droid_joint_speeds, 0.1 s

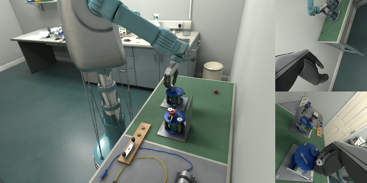R joints 54 35 -84 78 78 -102 -156, 339 -276 101, 0 0 -100, -94 -35 0, 19, tips 15 29 125, 24 62 126, 7 63 125. L joints 44 67 -64 104 73 -35 -39, 459 298 210, 31 14 -94, -42 91 0, 11, tips 16 -28 124, 16 -65 125, 6 -43 74. Torso joints 492. Base. Camera -105 -1093 656, 24 81 -53, 94 -33 -9

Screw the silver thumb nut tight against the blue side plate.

[-0.04, 0.00, 0.08, -0.08, 0.09, 0.03, 0.13, 0.97, 0.009, 0.067, -0.020, -0.007, -0.027, -0.019, -0.010, -0.027, -0.019, 0.00, 0.00, 0.00, 0.00, 0.00, 0.00, 0.00, 0.89, 0.000, 0.000, 0.000, 0.000, 0.000, 0.000, 0.000, 0.000, 0.000, 0.000, 0.000, 0.000, 0.00]
